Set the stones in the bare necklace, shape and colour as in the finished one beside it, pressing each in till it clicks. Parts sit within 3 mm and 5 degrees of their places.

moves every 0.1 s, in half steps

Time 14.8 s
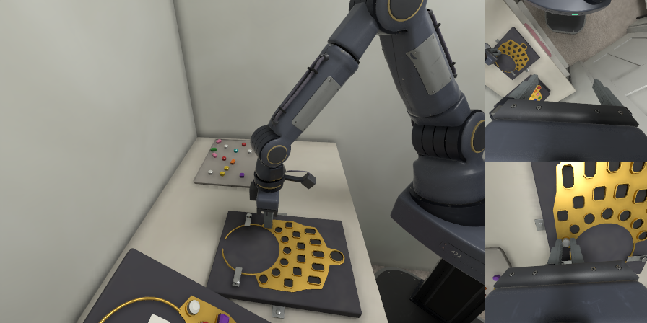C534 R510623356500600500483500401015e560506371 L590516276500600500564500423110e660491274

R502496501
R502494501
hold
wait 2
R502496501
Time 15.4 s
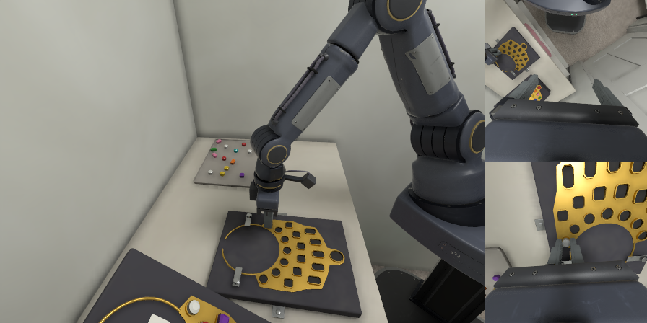C534 R510623356500600500483500401015e560505371 L589516276500600500564500423110e660491274

R502500501500500500511
hold
hold
hold
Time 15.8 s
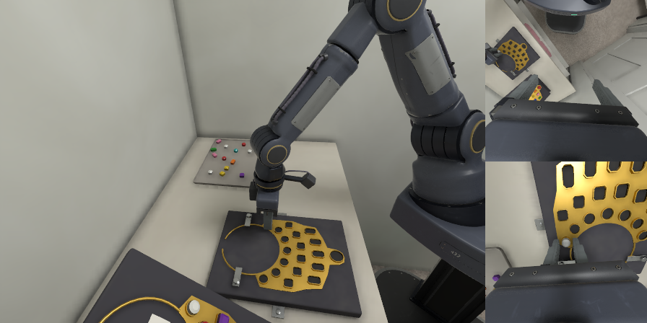C534 R510623356500600500483500401026e560505371 L589516276500600500564500423110e660490274

hold
R503498499
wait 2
R503486499
R501472503
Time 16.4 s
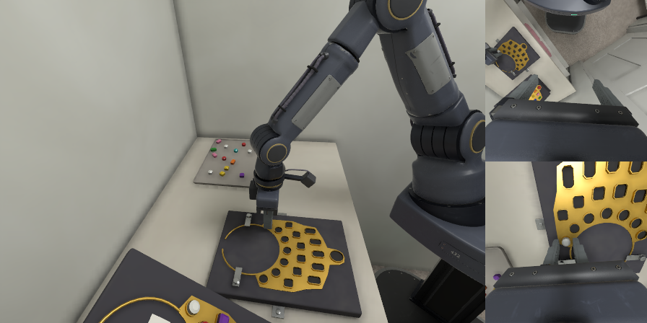C534 R510622356500600500483500401026e561505372 L589516276500600500564500423110e660491274

R486464522500496500500
R471464544501494503500
R453472567500490504500
R442480582500486504503
